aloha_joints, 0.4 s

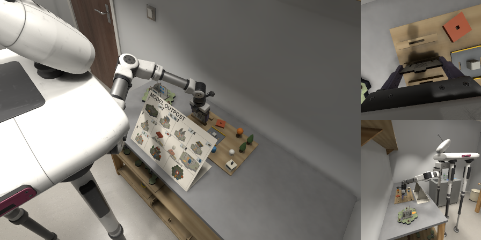R joints -51 100 110 99 94 60 -53, 809 44 55, 24 1 -97, 7 -100 1, 91. Torso joints 683. Base. Camera 105 -461 931, 49 46 -74, 74 -67 7
[-0.886, 1.752, 1.917, 1.723, 1.634, 1.046, -0.933, 0.83, 0.683, 0.000, 0.000, 0.000]

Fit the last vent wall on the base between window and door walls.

[-0.930, 1.821, 1.858, 1.747, 1.566, 1.099, -0.974, 0.79, 0.683, 0.000, 0.000, 0.000]
